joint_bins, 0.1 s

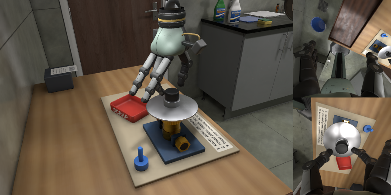R joints -17 129 15 117 -67 31 139, 426 -418 187, -1 1 -100, 100 -8 -1, 49, tips 0 -35 145, 23 103 129, 0 32 147, -23 103 129. L joints 147 -13 -142 61 -67 78 -118, 557 -11 392, 0 0 -100, 0 -100 0, 126, tips 0 76 145, 23 -74 147, 0 -74 147, -23 -74 147. Torso joints 697. Camera 794 -105 428, -58 -65 -50, -72 69 -5

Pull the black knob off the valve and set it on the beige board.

127 127 128 129 129 126 129 80 128 128 128 128 128 128 128 128 128 128 128 128 128 128 128 128 128 128 128 255 128 128 128 128 128 128 128 128 128 128 128 128 128
